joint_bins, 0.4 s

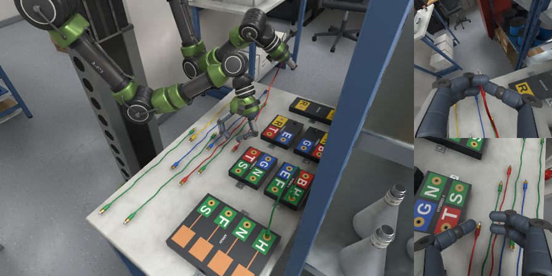R joints -37 19 99 149 96 -6, 519 -36 71, -5 -55 -83, -92 -30 26, 20, tips 0 -19 129, 12 18 131, -12 18 131. L joints -6 11 126 152 99 -51, 515 335 180, 0 77 -64, 89 -29 -35, 0, tips 0 7 129, 12 0 128, -12 -12 131. Torso joints 626. Base. Camera 878 -567 689, -48 55 -69, 79 61 -7

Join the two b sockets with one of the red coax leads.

127 129 125 129 127 130 40 128 128 128 128 128 128 128 128 128 131 127 127 132 127 127 0 128 128 128 128 128 128 128 128 128 128 128 128 128
